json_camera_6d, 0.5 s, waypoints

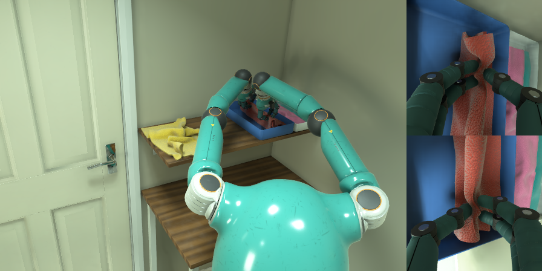R 285 -83 1645, 24 54 80, 78 -61 17, 6, tips 0 -10 145, 12 12 146, -12 13 146. L 211 -147 1763, 20 38 90, 75 -65 11, 5, tips 0 21 145, 12 -2 146, -12 -1 146. Base. Camera 1069, 4 -89 -46
{"right": {"position": [0.285, -0.083, 1.645], "rotation": [-0.581, -0.580, 0.570, 0.776, -0.606, 0.174], "gripper": 0.006, "thumb": [0.000, -0.010, 0.145], "index": [0.012, 0.012, 0.146], "middle": [-0.012, 0.013, 0.146]}, "left": {"position": [0.211, -0.147, 1.763], "rotation": [-0.633, -0.651, 0.419, 0.748, -0.654, 0.113], "gripper": 0.005, "thumb": [0.000, 0.021, 0.145], "index": [0.012, -0.002, 0.146], "middle": [-0.012, -0.001, 0.146]}, "base": [0.000, 0.000, 0.000]}

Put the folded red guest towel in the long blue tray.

{"right": {"position": [0.270, -0.066, 1.643], "rotation": [-0.557, -0.583, 0.591, 0.807, -0.547, 0.221], "gripper": 0.000, "thumb": [0.000, -0.004, 0.142], "index": [0.012, 0.008, 0.145], "middle": [-0.012, 0.008, 0.144]}, "left": {"position": [0.199, -0.133, 1.762], "rotation": [-0.593, -0.660, 0.462, 0.790, -0.588, 0.174], "gripper": 0.000, "thumb": [0.000, 0.012, 0.142], "index": [0.012, 0.002, 0.143], "middle": [-0.012, 0.005, 0.143]}, "base": [0.000, 0.000, 0.000]}
